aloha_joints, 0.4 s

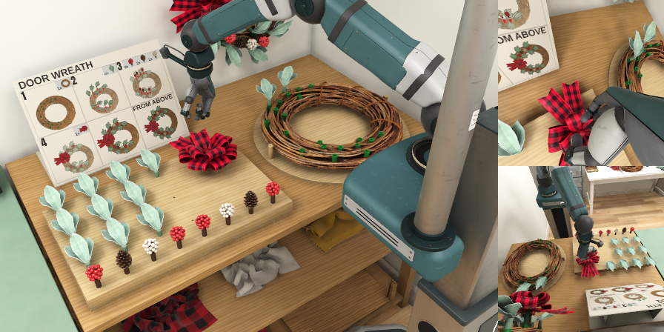R joints -21 55 67 57 91, 638 262 128, -21 56 -80, 27 -75 -60, 13, tips 17 27 106, 17 67 108, 6 43 74. Torso joints 717. Base. Camera -434 761 940, 65 -41 -64, -55 -83 -3
[-0.373, 0.967, 1.177, 1.003, 1.595, 0.14, 0.017, 0.027, 0.106, 0.017, 0.067, 0.108, 0.006, 0.043, 0.074, 0.717, 0.000, 0.000, 0.000]

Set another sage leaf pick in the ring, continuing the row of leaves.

[-0.523, 1.083, 0.965, 1.096, 1.590, 0.14, 0.017, 0.027, 0.106, 0.017, 0.067, 0.108, 0.006, 0.043, 0.074, 0.717, 0.000, 0.000, 0.001]
